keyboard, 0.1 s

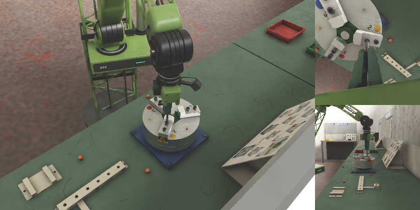R 45 647 594, 0 100 -1, 14 -1 -99, 5. Base. Camera 838, 2 72 70, 100 -2 0

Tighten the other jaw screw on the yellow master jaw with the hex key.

> w1 e9 x5
